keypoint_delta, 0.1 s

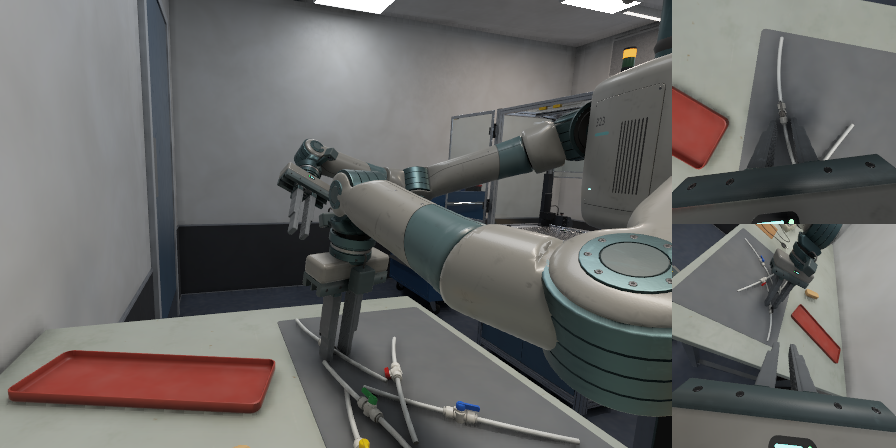R -78 139 795, -4 64 -77, -81 -47 -35, 18. L 7 294 567, -10 98 14, 80 0 60, 26. Base. Camera 308, 0 15 99, 100 -3 0

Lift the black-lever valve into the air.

R499500500501501500501501500 L501503501479500484521500515 B500500500
